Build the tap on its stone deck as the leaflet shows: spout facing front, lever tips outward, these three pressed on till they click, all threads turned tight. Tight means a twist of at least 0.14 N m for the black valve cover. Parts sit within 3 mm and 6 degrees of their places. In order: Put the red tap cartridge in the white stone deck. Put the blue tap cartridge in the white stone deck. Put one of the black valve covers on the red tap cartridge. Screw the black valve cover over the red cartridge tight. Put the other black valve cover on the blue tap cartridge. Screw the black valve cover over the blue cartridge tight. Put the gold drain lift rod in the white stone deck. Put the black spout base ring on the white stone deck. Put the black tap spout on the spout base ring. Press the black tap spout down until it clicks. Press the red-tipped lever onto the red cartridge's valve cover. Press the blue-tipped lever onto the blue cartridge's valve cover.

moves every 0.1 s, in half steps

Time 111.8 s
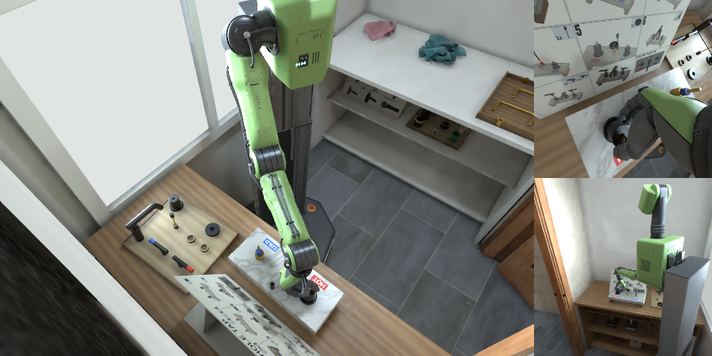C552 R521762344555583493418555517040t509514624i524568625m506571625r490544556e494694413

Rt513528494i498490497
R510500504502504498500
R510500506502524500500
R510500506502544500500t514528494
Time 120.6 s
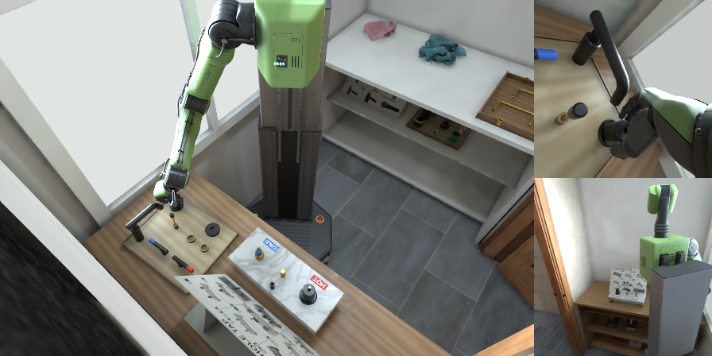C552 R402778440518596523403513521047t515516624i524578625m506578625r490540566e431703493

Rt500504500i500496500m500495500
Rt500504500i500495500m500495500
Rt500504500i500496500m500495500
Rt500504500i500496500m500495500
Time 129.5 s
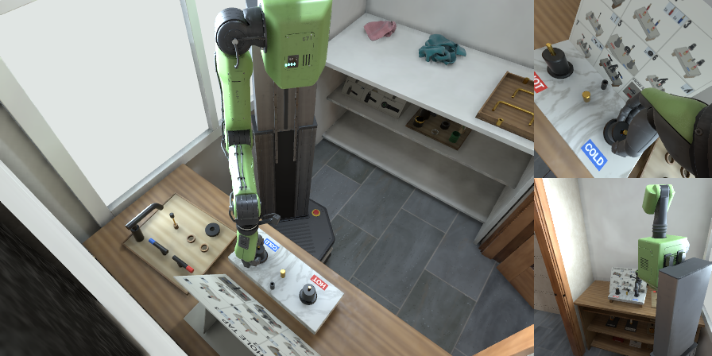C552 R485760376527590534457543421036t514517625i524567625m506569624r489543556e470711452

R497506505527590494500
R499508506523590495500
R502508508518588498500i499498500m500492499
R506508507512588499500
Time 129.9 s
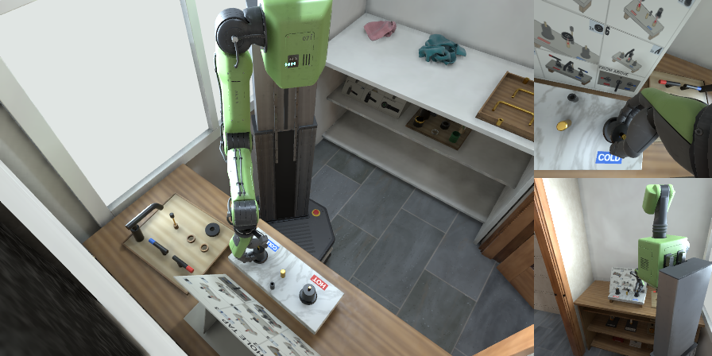C552 R484760376549585521421553471039t516515625i524567625m506569625r489543556e470709447

R508508509506588499500
R508508509500586500500
R510510508498586500500
R511508506500586500500
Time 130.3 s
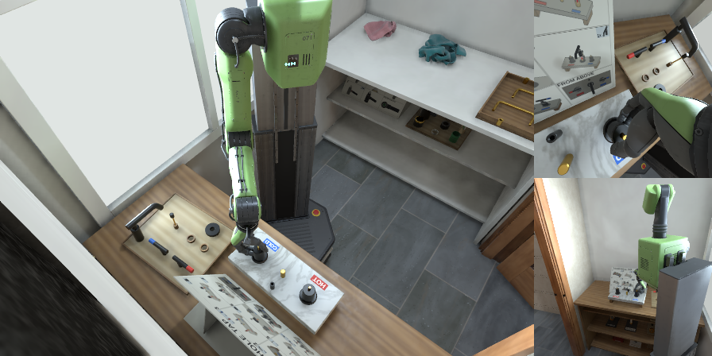C552 R483760377552585487419553525039t515515625i524568625m506570625r489543556e471710451

R513508503502586500500
R515510501502586500500
R514510499500584500500
R514508497500574500500
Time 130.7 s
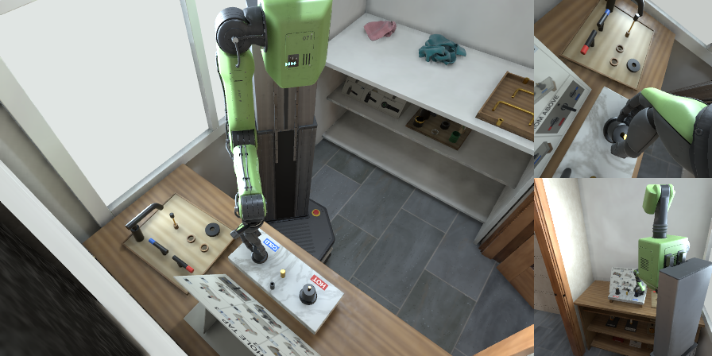C552 R484760378533586460449552569039t514516625i524568625m506570625r489543556e475711452

R511508496500560500500
R509510494498534500500
R505510493498512498500
hold
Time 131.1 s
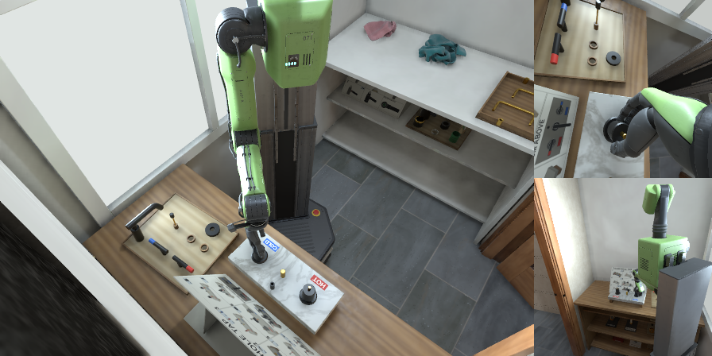C552 R485760378520586453470551580039t515517625i524569625m506571625r489543556e476710452

hold
Rt502511499i499498500m500495499
Rt499500500i500499500m500499500
R502510491t500499500i500501500m500502500
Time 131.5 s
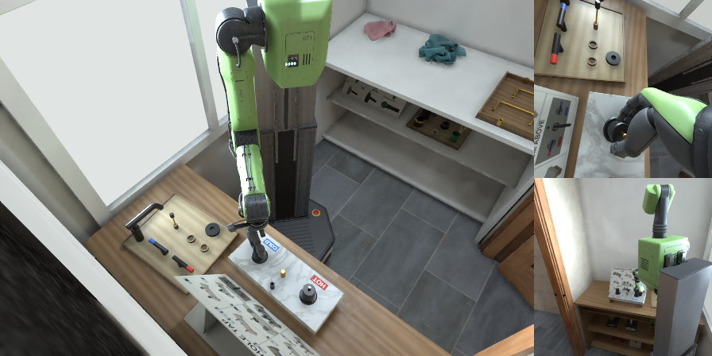C552 R485760378520586453470551581040t515516625i524569626m506571625r489543556e477710451

Rt500498500i500503500m500503501
Rt501497500i500504500m500504500
Rt500494500i500510500m500508500r500499502
Rt500496500i499511500m501509500r501498506
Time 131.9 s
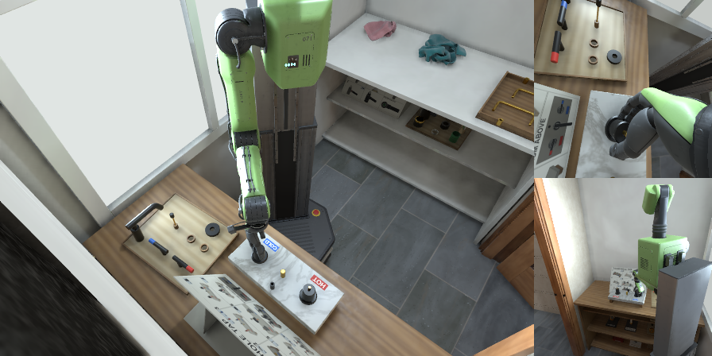C552 R485761377520585452470552580050t515512625i524576626m506577625r489543556e477710451

R502500500500500500500t500499499i499509499m501506500r501498508
Ri500504500m500501500r500498506
Rt500501500i500499500m500499500r500499504
R498498498500484500500t500495500i500504500m500505500
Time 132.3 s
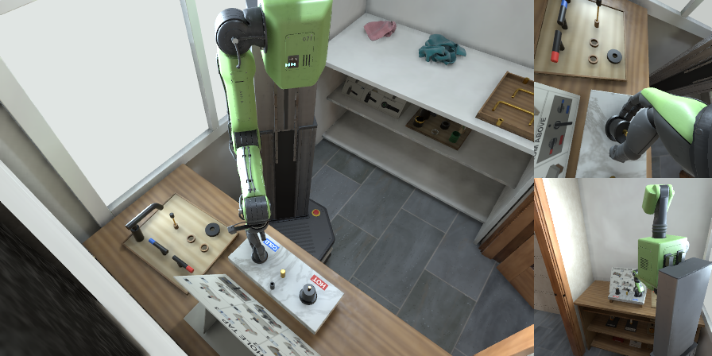C552 R485761377520586452470552580057t515511624i524583625m506582625r490540564e477710451

R495496495500458498500i500504500m500505500r500500502
R492494493500430498500
R492496491500408498500t500499500
R494500491500398498500
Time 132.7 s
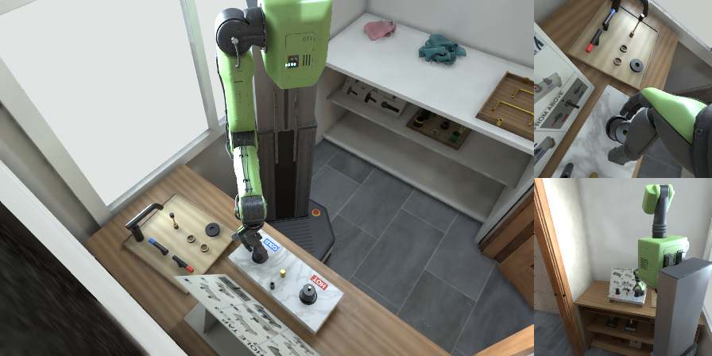C552 R485760376541585468437553557066t515506624i524587625m506587625r490540566e474710451

R496502491500394498500
R498500490498394498500
R500500490496394499500
R502500491496394499500
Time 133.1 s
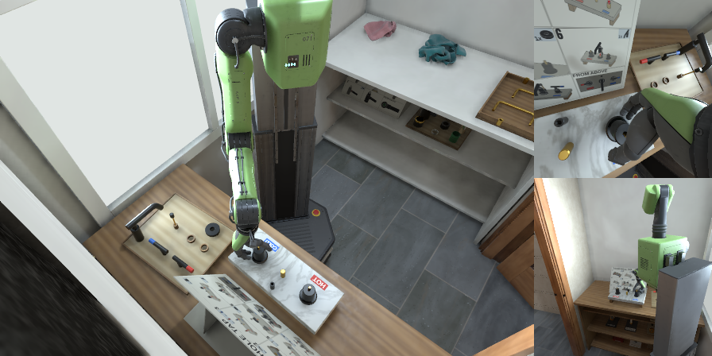C552 R485760376554584502416554502066t515506624i524587625m506587625r490540566e471710449

R504500491496394501500
R507500492498392502500
R507500494498392502500
R509498494497392503500
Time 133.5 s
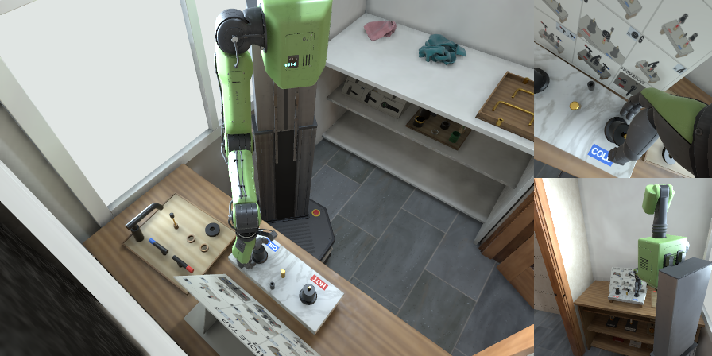C552 R485760375531585542447553433066t515506624i524587625m506587625r490540566e471709445

R512500498499392504500
R512500499499392504500
R513500501499392504500
R513500503501392506500
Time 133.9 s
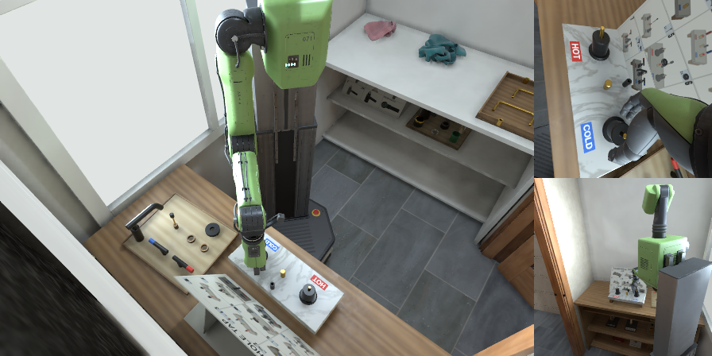C552 R485760375488586550512551415066t515506624i524587625m506587625r490540566e475708443

R511500504503392505500
R509500506503392505500
R508500509503392503500
R508500510505392503500
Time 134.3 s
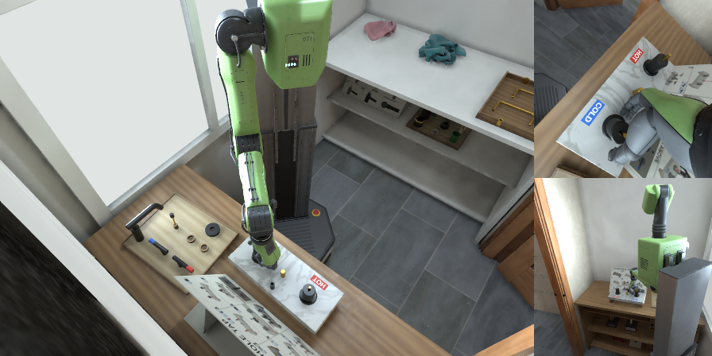C552 R486760376455584530563554444066t515506624i524587625m506587625r490540566e479708443

R504500511505392503500
R500500510507392503500
R498500511507392503500
R496500509506392501500
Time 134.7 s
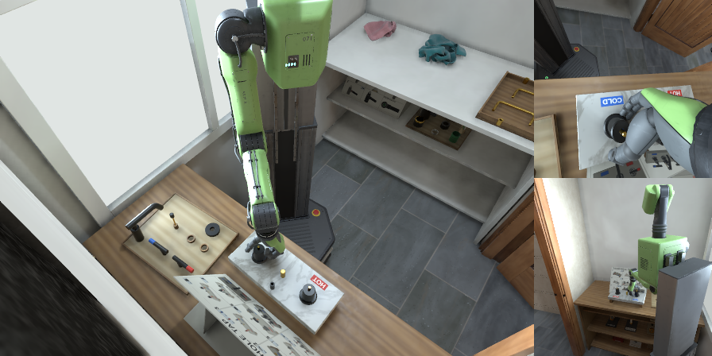C552 R486760376446582485580556519066t515506624i524587625m506587625r490540566e482708446

R494500509506394499500
R493500508506394499500t500505500i500495500m500495500
R491500506506394499500
R488502502503402497500t500505500i500495500m500495500
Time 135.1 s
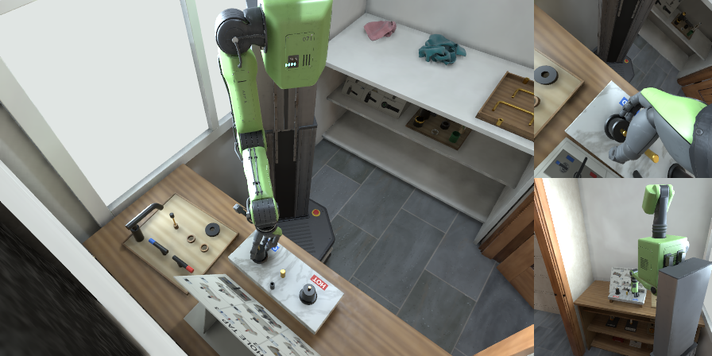C552 R486760377468584456548554569061t515509624i524584625m506584625r490540566e481709449

R490508500503418497500i500499500m500499500
R494508499502444500500t500508500i500497500m500496500r500501498
R496504499502474500500t500504500i500495500m500495500r500501500
R498502498500494500500t500504500m500495500
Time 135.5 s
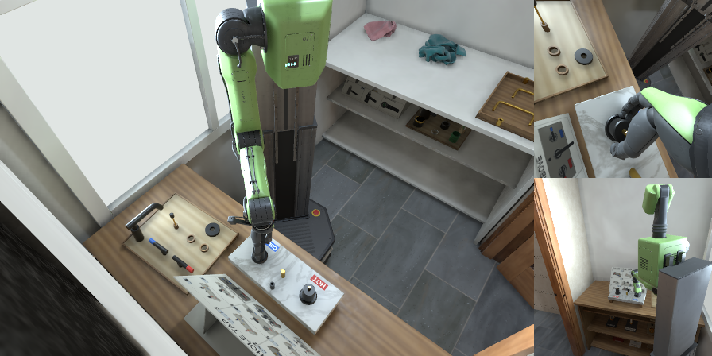C552 R486761377496586449507552585049t515516624i523580625m506579625r490541565e479710450

Rt500503500i500495500m500495500r500500501
Rt500504500i500495500m500495500
Rt500499500i500495500m500499500
Ri500495500
Ri500495500
Ri500494500
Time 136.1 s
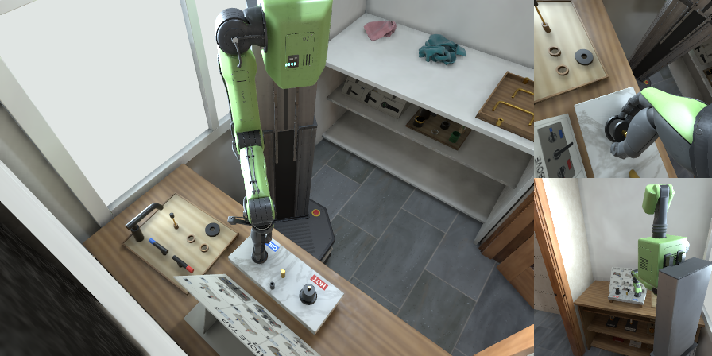C552 R486761378496586449507551586047t515516625i524579626m506576626r490541566e479710450

hold
hold
Ri500493499
hold
Ri500493499
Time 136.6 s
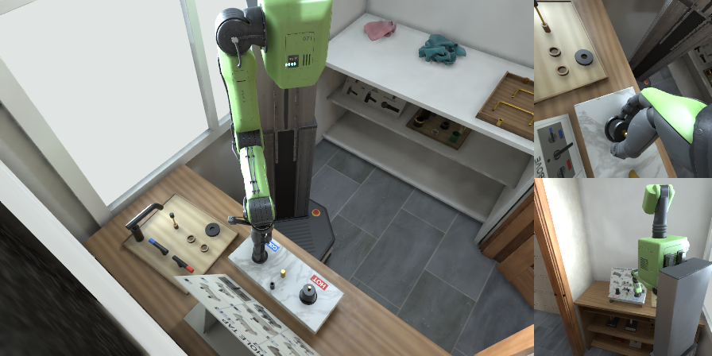C552 R486761378496586449507551586046t515516624i524577626m506576626r490541566e479710450

Ri499494500
Rt500506499i499497499m500496499
Rt500508499i499496499m500495499r500500498
Rr500500497
Rt501507499i499495499r500500497
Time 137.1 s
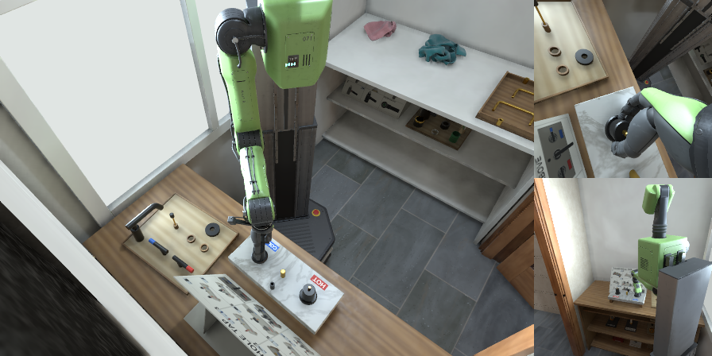C552 R485761378496586449507551585043t515518624i524575625m506576625r490541565e479710450

Rt501508499m500494498r500500497
Rt501509499i499494499m500493498r500500497
Rt501510498r500500497
Rt501512498i499493499m500492498r500501497
